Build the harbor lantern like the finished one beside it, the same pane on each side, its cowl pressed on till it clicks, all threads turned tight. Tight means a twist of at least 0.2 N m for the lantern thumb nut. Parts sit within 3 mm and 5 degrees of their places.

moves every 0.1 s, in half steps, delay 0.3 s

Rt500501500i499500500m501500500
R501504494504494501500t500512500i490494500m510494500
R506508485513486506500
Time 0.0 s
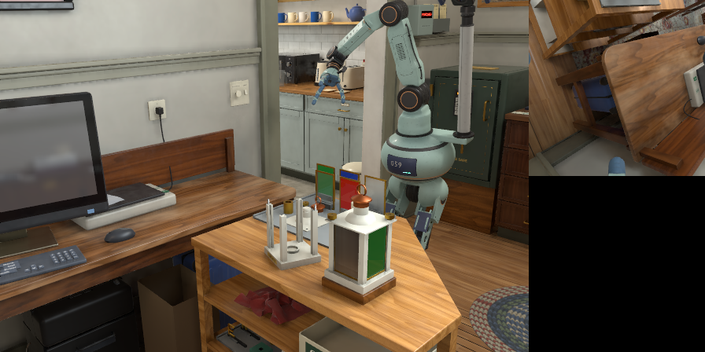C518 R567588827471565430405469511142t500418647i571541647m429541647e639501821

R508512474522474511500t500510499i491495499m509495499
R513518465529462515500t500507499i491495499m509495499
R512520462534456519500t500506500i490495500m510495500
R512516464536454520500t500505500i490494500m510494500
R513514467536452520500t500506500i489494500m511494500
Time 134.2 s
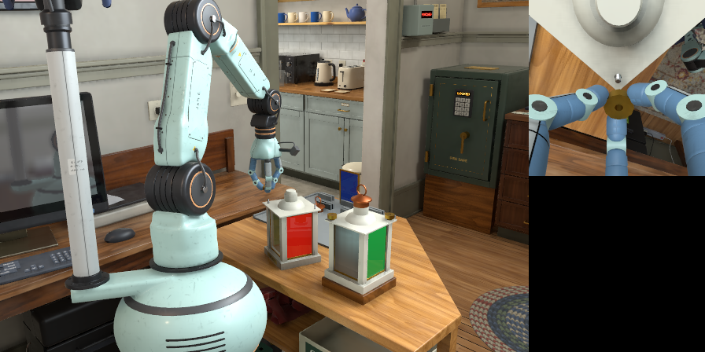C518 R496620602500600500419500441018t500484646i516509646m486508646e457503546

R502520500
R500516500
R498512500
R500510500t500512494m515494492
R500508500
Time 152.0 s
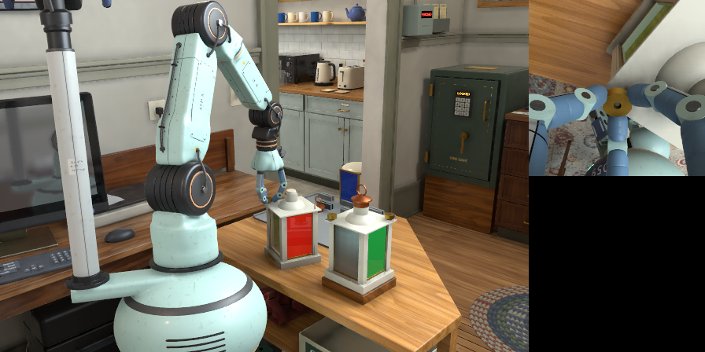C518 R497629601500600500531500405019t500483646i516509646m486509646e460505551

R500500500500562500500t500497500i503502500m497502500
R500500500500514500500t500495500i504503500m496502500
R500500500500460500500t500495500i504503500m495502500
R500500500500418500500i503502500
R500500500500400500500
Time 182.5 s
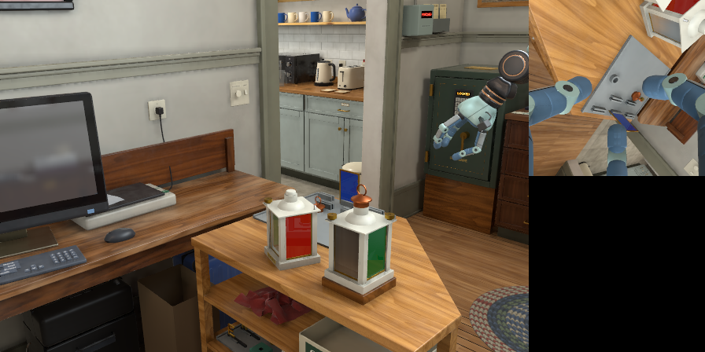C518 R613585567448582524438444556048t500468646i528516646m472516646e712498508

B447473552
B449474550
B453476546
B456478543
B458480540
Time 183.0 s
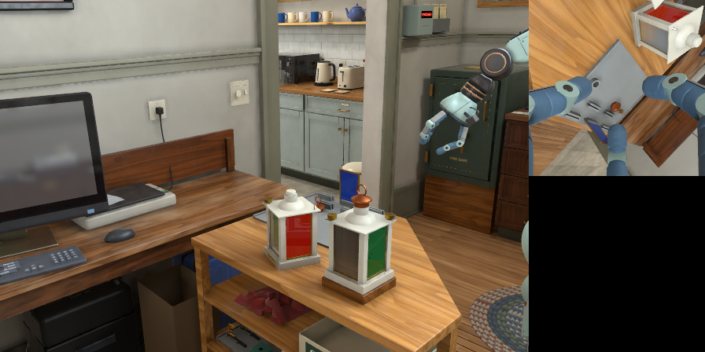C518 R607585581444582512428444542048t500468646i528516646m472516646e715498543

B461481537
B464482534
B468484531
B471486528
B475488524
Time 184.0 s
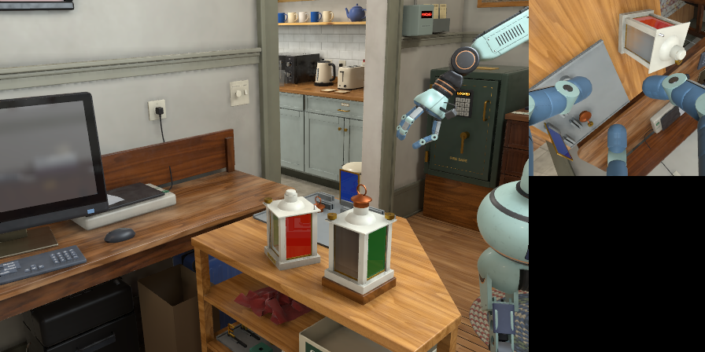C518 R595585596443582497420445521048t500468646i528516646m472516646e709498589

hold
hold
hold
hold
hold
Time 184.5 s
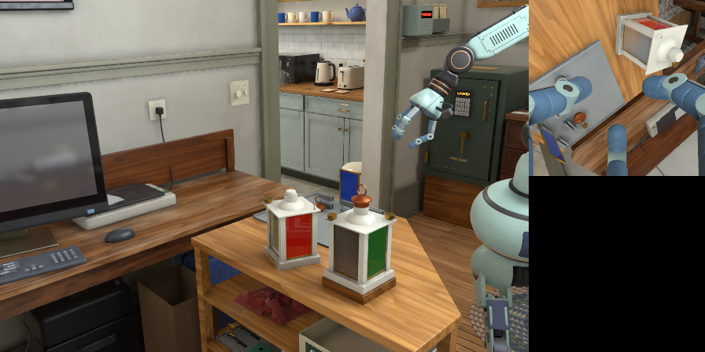C518 R593585597443582495419445519048t500468646i528516646m472516646e708498592

B500497500
B500491500
B501483500
B501476500
B501471500
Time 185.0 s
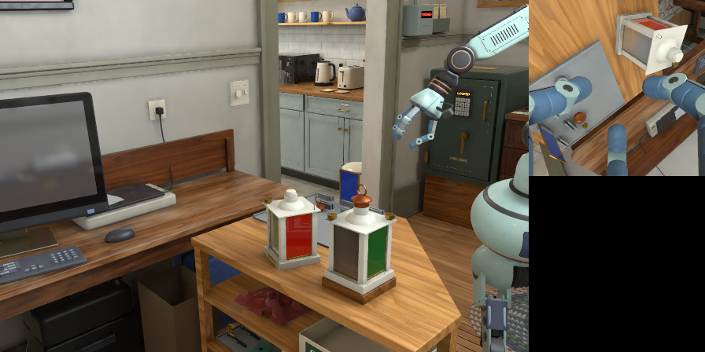C518 R593585596443582495419444519048t500468646i528516646m472516646e708498592

B501470500
B501472500
B501476500
B501484500
B500492500
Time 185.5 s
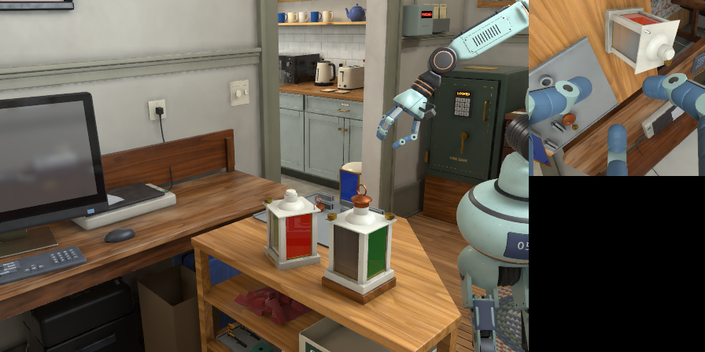C518 R580585597443582495419445519048t500468646i528516646m472516646e695498593

hold
hold
hold
hold
hold
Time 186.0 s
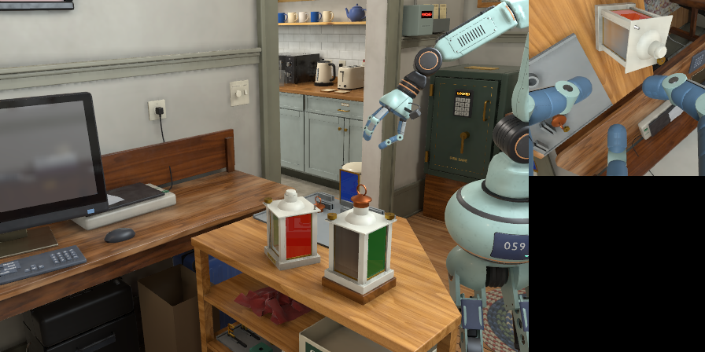C518 R573585598443582495419445519048t500468646i528516646m472516646e688498593

hold
R496508513502500500500t500501500i498499500m501499500
R490520528504498499500t500504500i496498500m503498500
R483534547506496497500
R478544564508494497500t500504500i496498500m503498500
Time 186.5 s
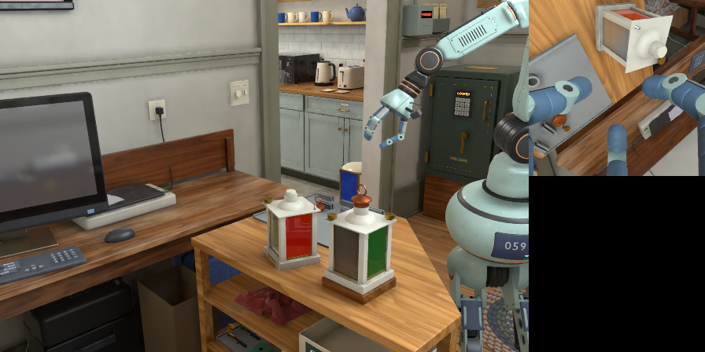C518 R573585598443582496419444519048t500468646i528516646m472516646e687498593

R474552577512494496500t500504500i496498500m503498500
R473556582513492494500m503498500
R471558584513492494500t500505499i493496498m507496498
R472560586515490493500t500501500i499499500m502499500
R471558584517490493500t500508498i489494496m510494496
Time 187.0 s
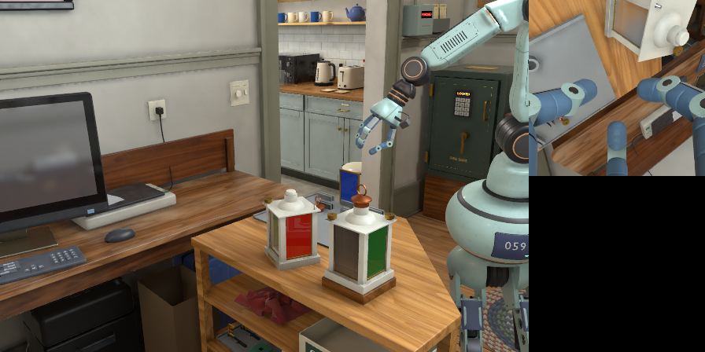C518 R568594611445583498417445512038t500473646i523513646m476514646e675498594

R471558584517490493500t500498501i502501501m498501501
R472560586517488493500
R472560586517488493500
R471558584517488491500
R471558584517488491500
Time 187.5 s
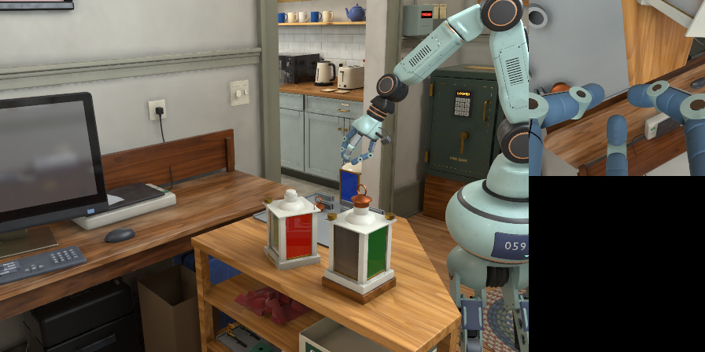C518 R560610634450587505413450497022t500480645i516509644m484509644e653502603

R469558584517490491500
R469558584515490491500
R469560584515488491500
R471558584515488493500
R471558584513490494500
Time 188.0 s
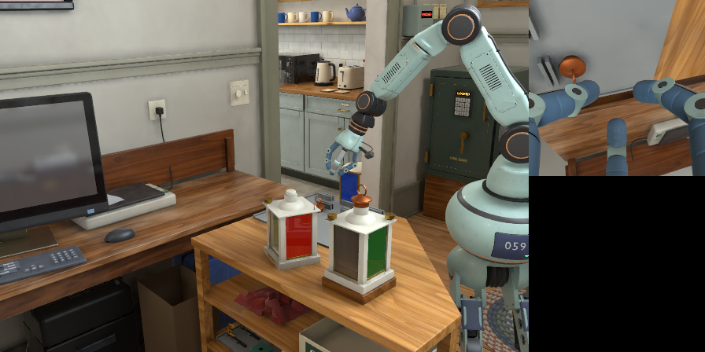C518 R552628660457590513411460479033t500475646i521512646m479512646e630514620

R471556582511492494500
R474554575511492494500
R476546565509494494500
R482534550506496497500
R489522534504498499500
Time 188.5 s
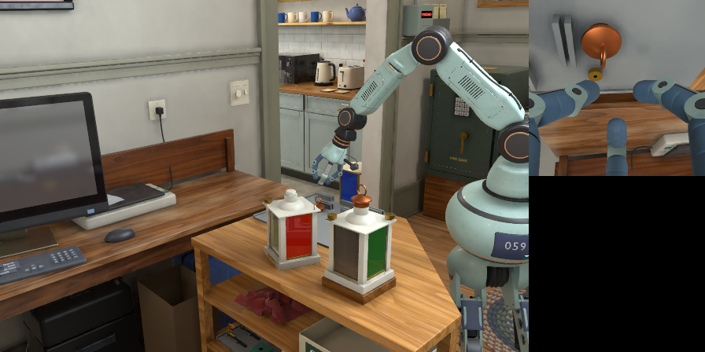C518 R544644683462591519411470466033t500475646i521512646m479512646e617529634

R494510515
hold
hold
R500500500
R498502500
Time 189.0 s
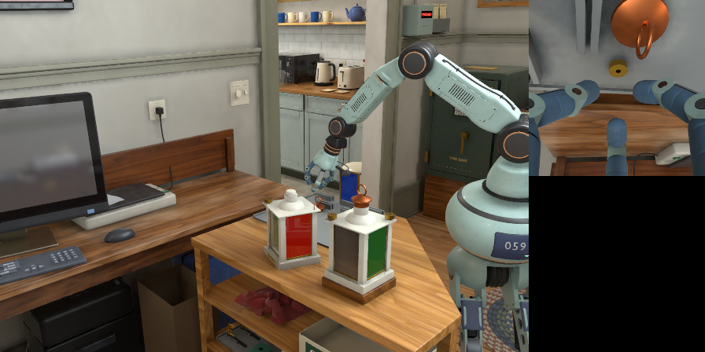C518 R541651693464591522411473462033t500475646i521512646m479512646e614536639

R488504504497500494500
R479508510494500489500
R470512517489500482500
R467516520484500476500
R472524517483500472500
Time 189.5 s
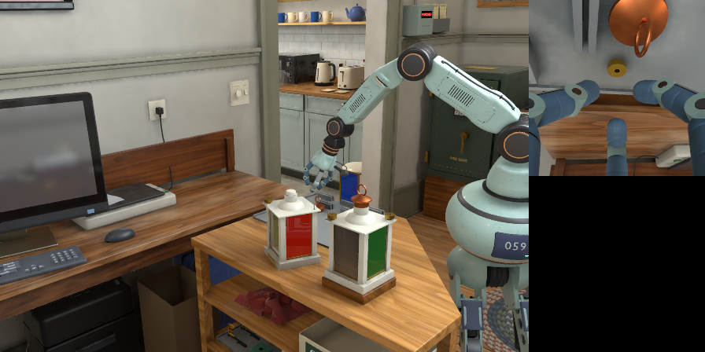C518 R539652694467592520410476463033t500475646i521512646m479512646e612539641

R480534513483500472500
R487540508484500474500
R491542506486500476500
R494538503491500483500
R496534501494500491500
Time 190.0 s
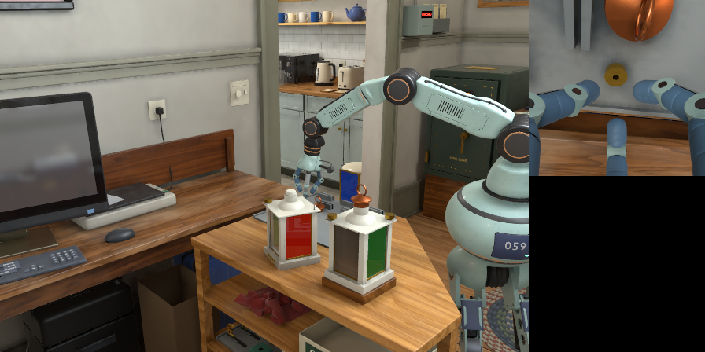C518 R533658697489599506407492465033t500475647i521512646m479512646e605556647

R498526500
R500522500
R498512500
hold
hold
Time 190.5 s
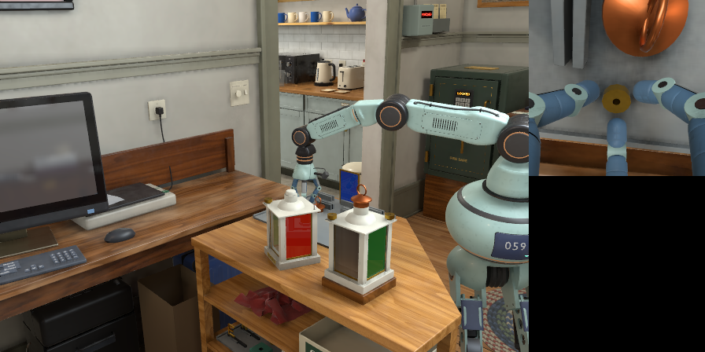C518 R533668697500600500406500466033t500475647i521512646m479512646e601578652

hold
Rt500505500i496498500m503498500
hold
Rt500505500i496498500m504498500
Rt500505500i496498500m504498500
Rt500505500i496498500
Rt500501500i496497500m504498500
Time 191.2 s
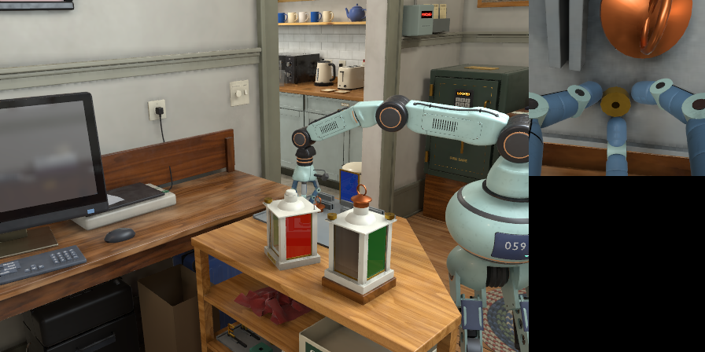C518 R532669697500600500406500466027t500479647i518510646m481511646e601579652

Rt500501500i499499500m500499500
Rt500506497i494496496m506496497
Rt500512495i488493493m512494494
Rt500515493i484490490m516492491
Rt500513494
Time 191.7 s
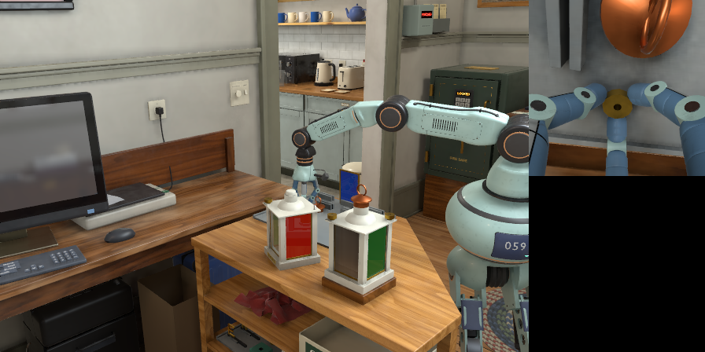C518 R532668697500600500406500466022t500481647i516510647m483509647e601578652

hold
hold
R500486500
R500470500500498500500
R501456492500490500500
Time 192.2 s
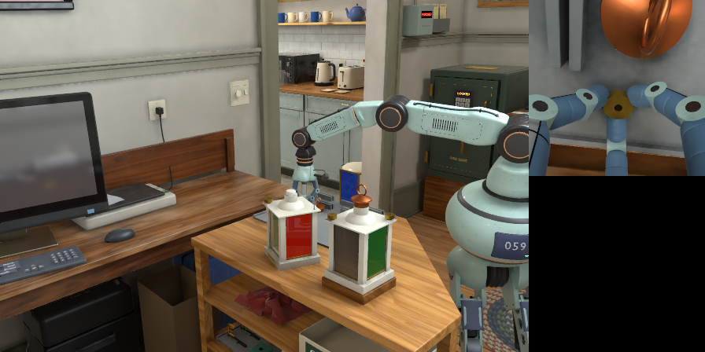C518 R532669697500600500406500466018t500484646i515509646m485508645e601579652

R501448482500482500500
R499440458500470500500
R498434438500458500500
R497436419500448500500
R497442409500442498500
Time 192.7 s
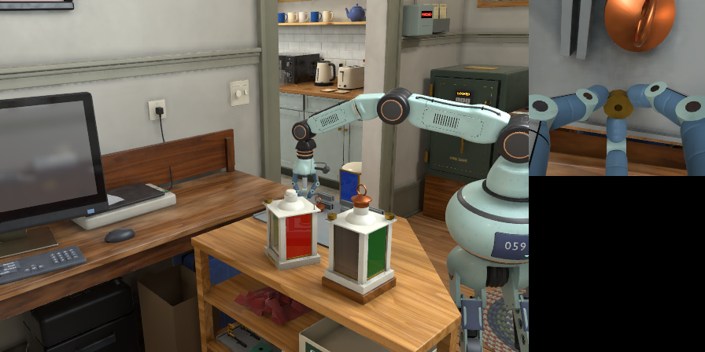C518 R532660696500600500409500459018t500484646i515509646m485508645e602571650

R499448407500438498500
R497452405500434498500
R496456403500432498500
R496460403498432498500
R499464407498432498500
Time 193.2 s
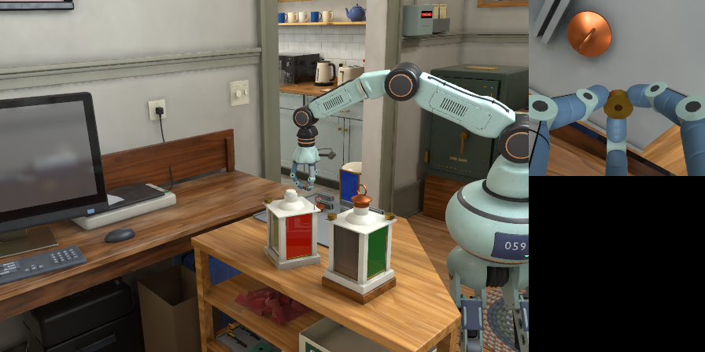C518 R532644674500600500439500421018t500484646i515509646m485508645e603550636

R498464405500430500500i484489491m515494493
R497466405500430500500
R497468405500432498500
R497470405498432498500
R496470403498432500500
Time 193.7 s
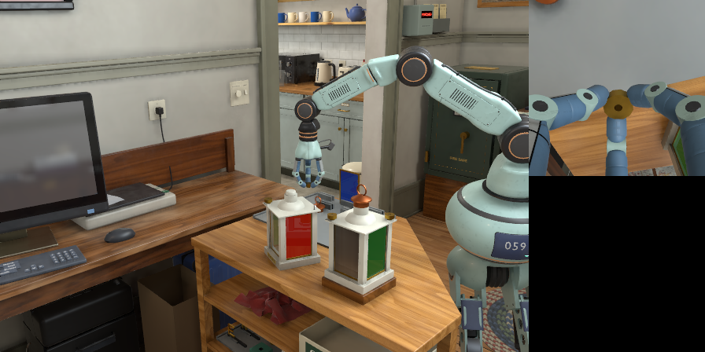C518 R531633648500600500499500400018t500484646i515509646m485508645e607537621

R496470399500430500500
R498472399500434498500
R497472395498436498500
R497476395498438500500
R496478399500446500500
